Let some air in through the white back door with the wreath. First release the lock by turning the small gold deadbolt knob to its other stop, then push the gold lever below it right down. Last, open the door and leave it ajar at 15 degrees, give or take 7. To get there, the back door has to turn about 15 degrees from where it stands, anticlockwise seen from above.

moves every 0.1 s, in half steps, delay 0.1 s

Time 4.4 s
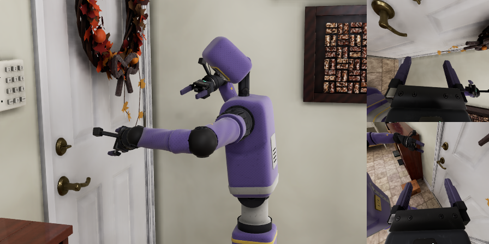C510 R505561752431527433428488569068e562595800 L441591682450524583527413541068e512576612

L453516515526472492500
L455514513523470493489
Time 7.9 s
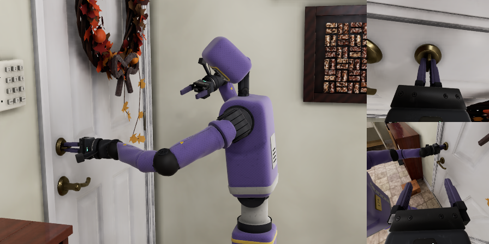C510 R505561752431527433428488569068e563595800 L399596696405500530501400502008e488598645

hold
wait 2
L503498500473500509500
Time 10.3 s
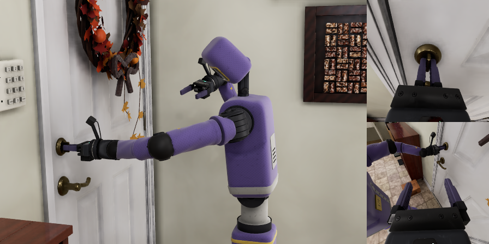C510 R504561752431527433428488569068e563595800 L399596696405500530530503595008e485585643

hold
hold
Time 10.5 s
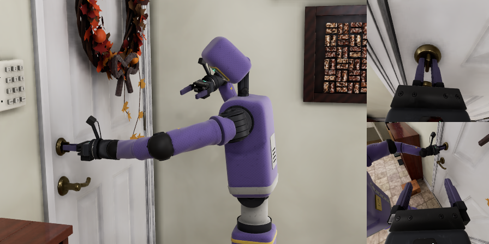C510 R505561752431527433428488569068e563595800 L399596696405500530530504595026e484585643

L512500497504498495503
L530504490513494487500
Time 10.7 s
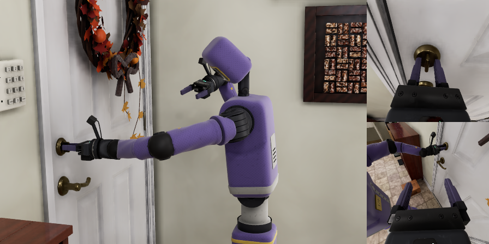C510 R505561752431527433428488569068e563595800 L400596696405500530530504595029e485585642

L541508486519490482503
L540510488523488477500
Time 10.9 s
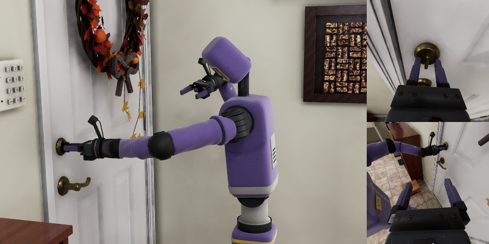C510 R504561752431527433428488569068e563595800 L402596695404503528528499596029e485584641

L533512493527488475503
L528516496527488475500
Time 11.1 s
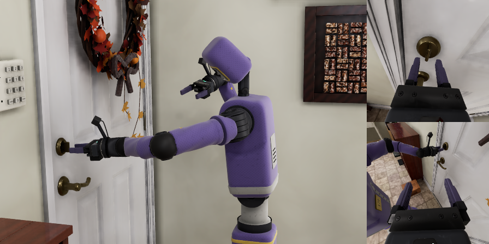C510 R505561752431527433428488569068e563595800 L407597694403509524523489597032e486584638

L524518498525488474503e498494503
L524518501524488475500e496494505
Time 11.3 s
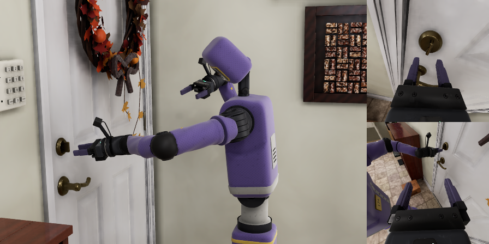C510 R505561752431527433428488569068e563595800 L410599694403515521517477596035e487584637

L523520503525488477500
L519522505527488475500
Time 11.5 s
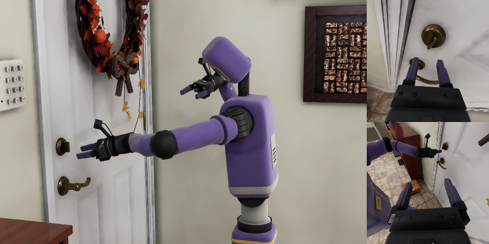C510 R505561752431527433428488569068e563595800 L412602694404523519510467594038e487583637

L515524507525488474500
L515526507524488475500
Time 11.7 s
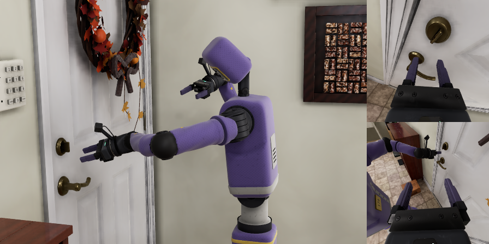C510 R505561752431527433428488569068e562595800 L414604695406530517502456590038e487584638

L514526508525488477500
L511526511525488477500
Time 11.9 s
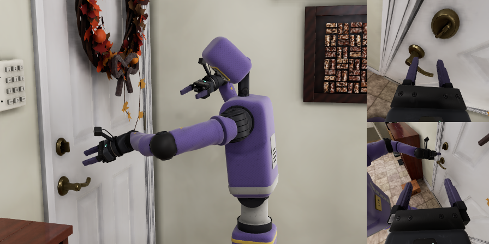C510 R505561752431527433428488569068e562595800 L415607695409537516494448585038e486584639

L509528512524488475500
L507530510524488475500
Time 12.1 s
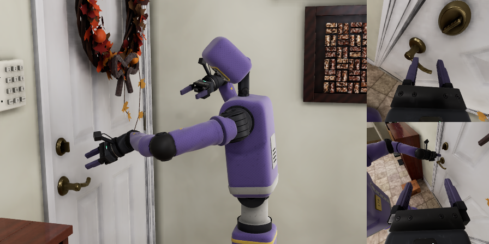C510 R505561752431527433428488569068e562595800 L416610697411544516485441579038e486585640

L506528512525488477500
L505530514527488475500
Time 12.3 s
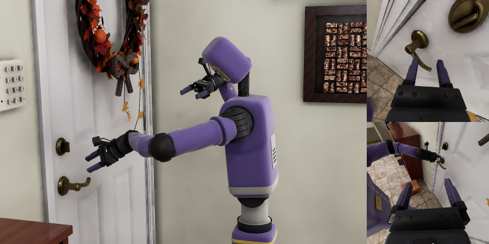C510 R505561752431527433428488569068e562595800 L417614698415551516475436573038e485586642

L502530514525488474500
L499528514524488475500
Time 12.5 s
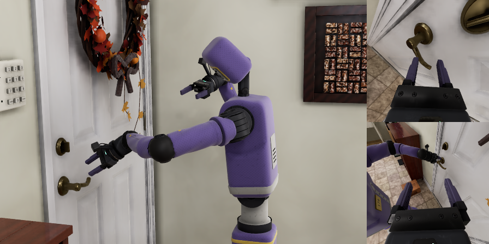C510 R505561752431527433428488569068e563595800 L417617700420557518466431564038e485587643

L497528513525488477500
L497528513525488477500
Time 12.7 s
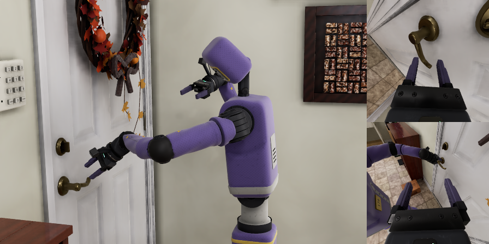C510 R505561752431527433428488569068e563595800 L417621702425563520456430556038e484588646

L495526514525488477500
L495526514525488477500
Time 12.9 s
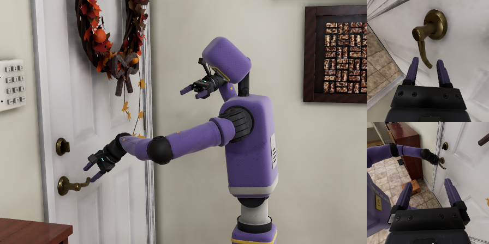C510 R505561752431527433428488569068e563595800 L416624703429567523447429546038e484590648

L493526512524488475500
L491524511524488475500
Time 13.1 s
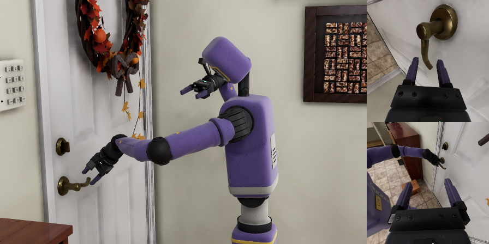C510 R505561752431527433428488569068e563595800 L415627705435571526439430537038e483591650

L490522510519490482500
L488520509509496492500
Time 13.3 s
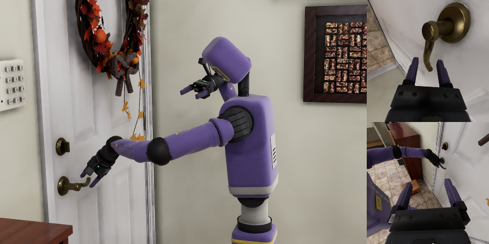C510 R505561752431527433428488569068e563595800 L413631707442575531429434525038e482592655

L490518507503500500496
L491516506
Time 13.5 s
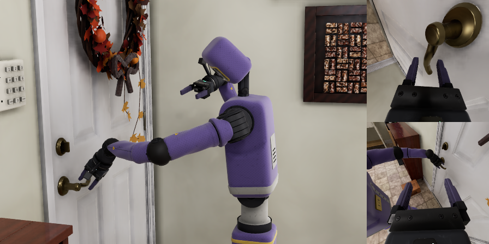C510 R505561752431527433428488569068e563595800 L411633708443576532427435523038e482593658

L493510502
L496506502
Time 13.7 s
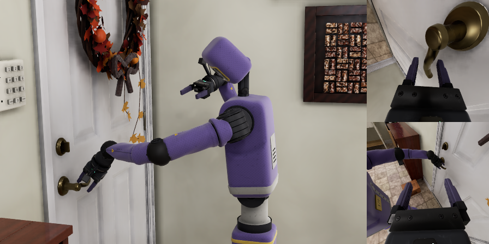C510 R505561752431527433428488569068e563595800 L410635709443575533428435523038e482593659

L500504500
L502500497496500502500
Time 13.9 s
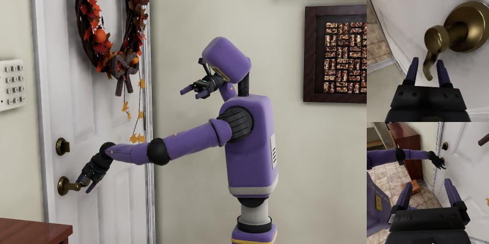C510 R505561752431527433428488569068e563595800 L409636709443575533428435523038e482594661

L504498498494500501466
hold
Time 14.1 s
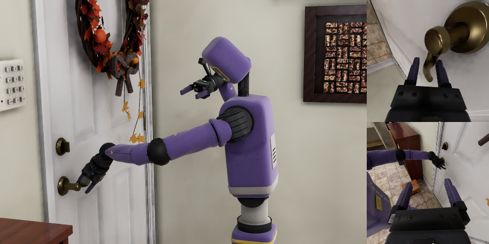C510 R505561752431527433428488569068e563595800 L409636709442575532428435524034e482594661

hold
hold
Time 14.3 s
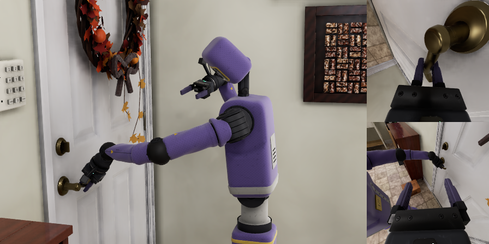C510 R505561752431527433428488569068e563595800 L409637709443576530428435525016e482593662

L504496498502498501500
hold
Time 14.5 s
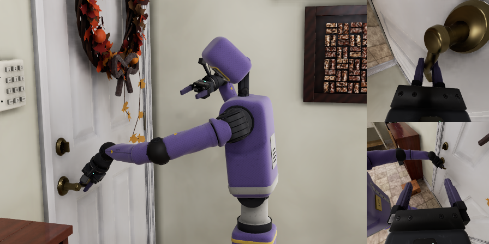C510 R505561752431527433428488569068e563595800 L409637709443576530428436526016e482593662

hold
hold
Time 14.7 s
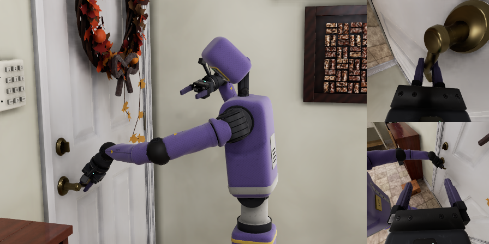C510 R505561752431527433428488569068e563595800 L409637709443576530428436526016e482593661

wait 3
L504494498
hold
hold
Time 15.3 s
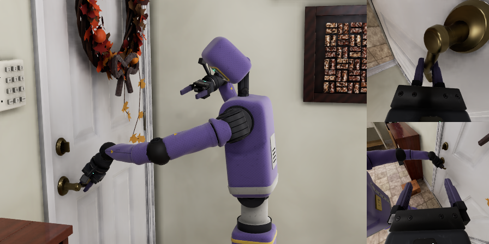C510 R505561752431527433428488569068e563595800 L409637709443576530428435526016e482593661

hold
L502502494495498504500
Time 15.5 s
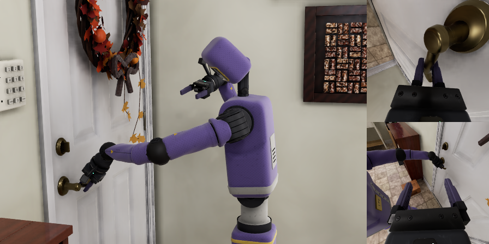C510 R505561752431527433428488569068e563595800 L409637709443576530428435526016e482593661

L502512491485498506500
L501522486476498509500
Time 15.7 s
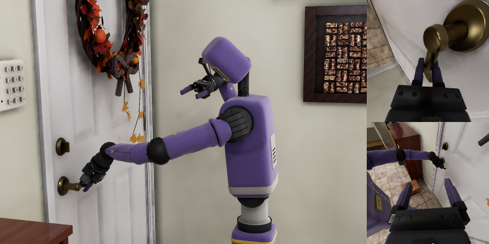C510 R505561752431527433428488569068e563595800 L409637709441576528429435528016e482593662

L499526484469498511500
L497528480466498512500
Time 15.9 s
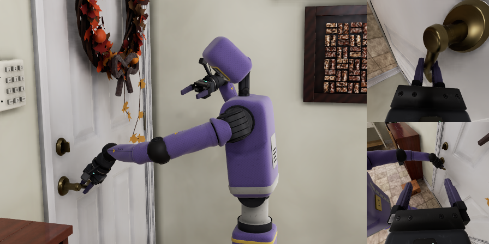C510 R505561752431527433428488569068e563595800 L409639708438576519432436536016e482593663

L497528478464498510500
L495528474464496510500
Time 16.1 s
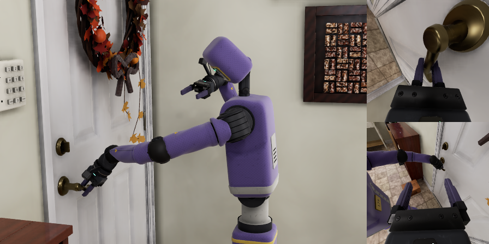C510 R505561752431527433428488569068e563595800 L408641707434575508435438545016e482594666

L496526472467496510500
R501498496 L496524469468496508500
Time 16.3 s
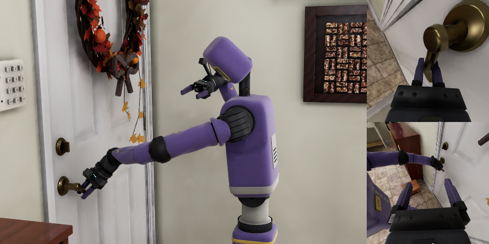C510 R505561752431527433428488569068e562595800 L408643705431572498438442553016e482594670

L496522469470496510500
L495516471474496508500
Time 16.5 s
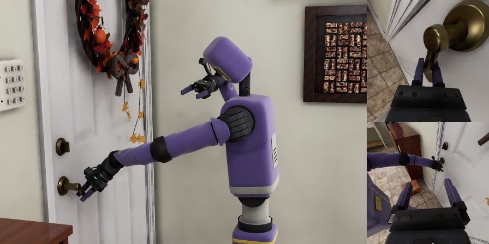C510 R505561752431527433428488569068e563594800 L407644704428569489440447560016e483595673

L497512475480496507500
L499510479488498503500
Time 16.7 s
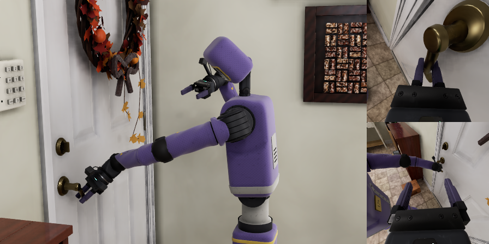C510 R505561752431527433428488569068e563594800 L407645702426565482441452565016e484596677

L499506482496498502500
hold
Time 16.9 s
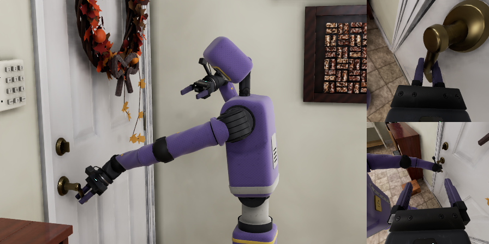C510 R505561752431527433428488569068e562594800 L407645702425563480442453567016e484597679

hold
L499508482
L499510479
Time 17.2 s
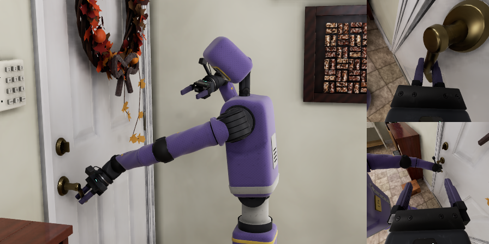C510 R505561752431527433428488569068e562594800 L407645702425563480442454567016e484597679

hold
L500508480503496500500
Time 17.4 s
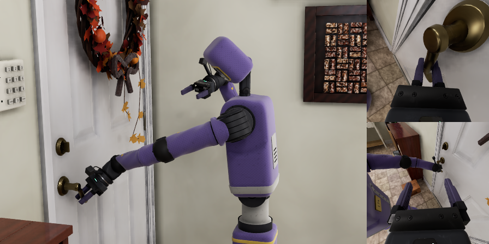C510 R505561753431527433428488569068e562594800 L407646702425563479443454568016e484597679

hold
hold
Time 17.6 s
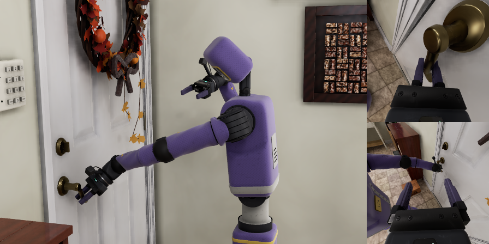C510 R505561753431527433428488569068e562594800 L407646702425563480443454568016e484597679

L504508478
L510508477503494500500
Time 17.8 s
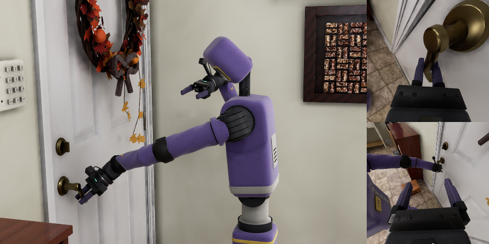C510 R505561752431527433428488569068e562594800 L407646702425563480443454568016e484597678

L521508476503492500500
L531508473503490500500e496498472
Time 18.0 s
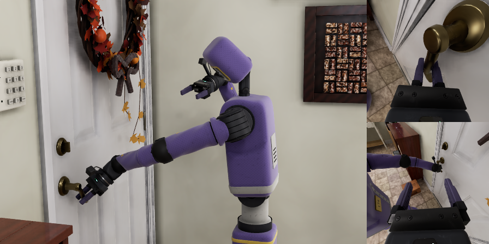C510 R505561752431527433428488569068e562594800 L408646701425563479442454567016e483597674

L540508470503490500500
L545508471504488498500
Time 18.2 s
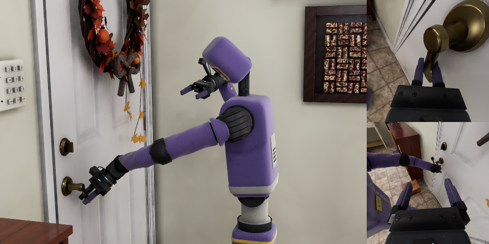C510 R505561752431527433428488569068e562594800 L411646701426563478441454566016e483596672

L551506479515488497500
L555502487526488495500
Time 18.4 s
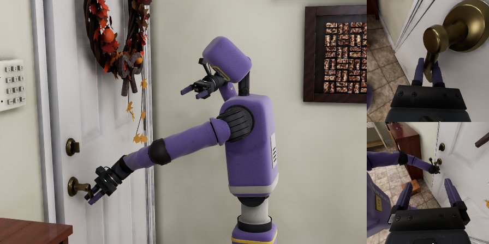C510 R505561752431527433428488569068e563594800 L416646700427564476439453564016e483596667

L560500491532486492500
L560498493533486493500
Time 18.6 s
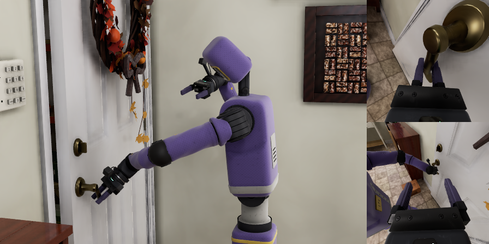C510 R505561752431527433428488568068e562594800 L425644700429568481435448555016e483596659

L559496495532486494500
L561496496532486494500
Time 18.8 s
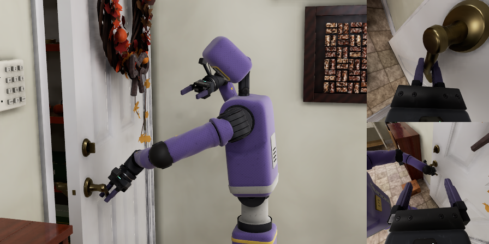C510 R505561752431527433428488569068e562594800 L430643700431571485432444548016e484596656

L560494498532488494500
L556492500532488494500e509502472
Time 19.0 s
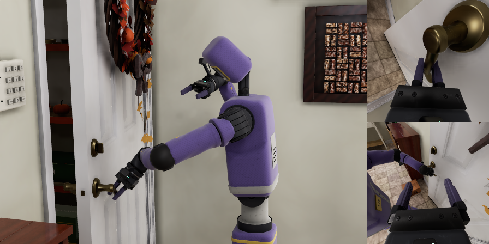C510 R505561752431527433428488569068e562594800 L437642701433574491429440538016e485597652

L550490500534488496500
R501500496 L546490502534490496500
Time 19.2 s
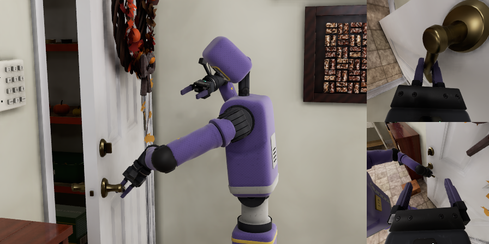C510 R505561752431527433428488569068e562595800 L444640702434576498427438528016e486597648

L542488502531492496500
L533488503531492496500
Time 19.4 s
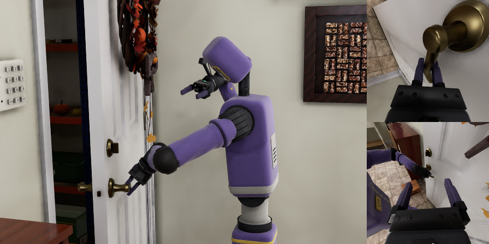C510 R505561752431527433428488569068e562595800 L450638703435576507425435515016e488597643

R501498498 L523492500522494497500
L514496498514496498500
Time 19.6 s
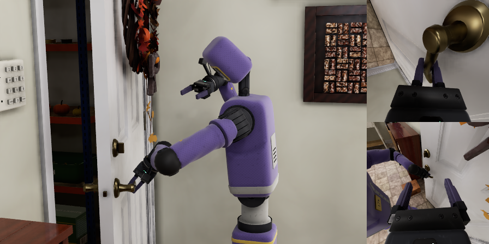C510 R505561752431527433428488569068e562595800 L453637704436576513425435509016e489598642

L507494498
hold
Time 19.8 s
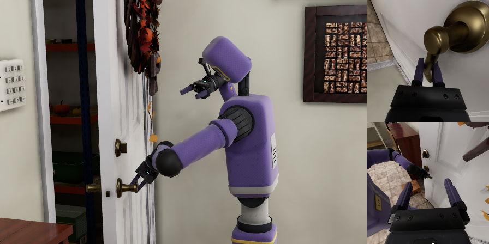C510 R505561752431527433428488569068e562595800 L454637704436576515424435506016e490598641

hold
L505492496504498501522
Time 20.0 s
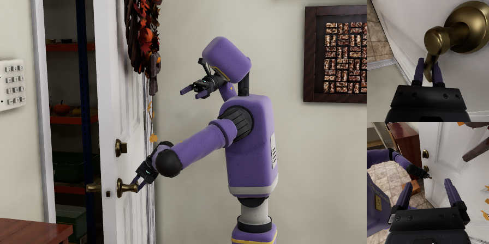C510 R504561752431527433428488569068e563595800 L454637704437576516424435506016e490598640

L508488496
L515480497
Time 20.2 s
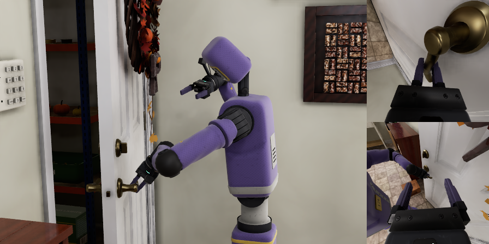C510 R505561752431527433428488569068e563595800 L454637704437576516424435506017e490598640

L521480496502498497500
L528472496502498494500
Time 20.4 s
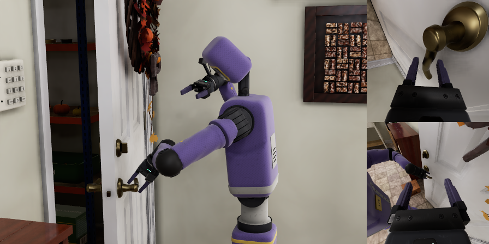C510 R505561752431527433428488569068e563595800 L456634704436575516424435504038e490597640

L534462498500500493516
L538458506499500492500
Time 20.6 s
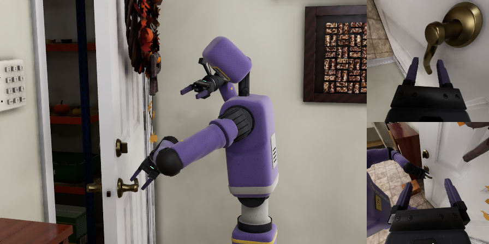C510 R505561752431527433428488569068e562595800 L459631703438576517423436503038e489596640

L540458513499500489516
L535464520499500489500
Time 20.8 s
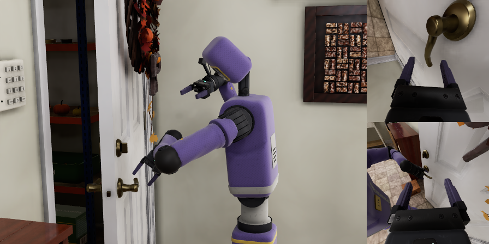C510 R505561752431527433428488569068e562595800 L463627704440578516421439504054e488595641

L529470522499500492500
L521478521500500493500
